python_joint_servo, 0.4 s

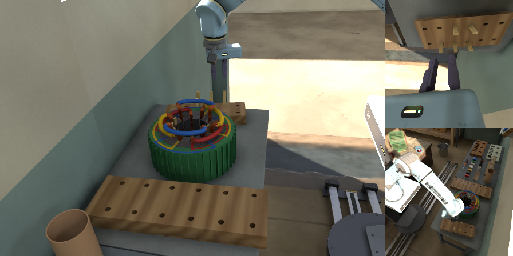R joints -5 43 -12 84 -6 63 45, 647 -25 165, 1 1 -100, 95 31 1, 22. Torso joints 536. Base. Camera 471 864 561, 24 -80 -55, -97 -24 -8
arm.servo_j([-0.083, 0.755, -0.210, 1.463, -0.110, 1.096, 0.778])
arm.gripper.move(0.022)
torso.move(0.536)
base.move(0.000, 0.000, 0.000)

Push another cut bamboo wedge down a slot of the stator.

arm.servo_j([-0.052, 0.795, -0.239, 1.534, -0.028, 0.982, 0.870])
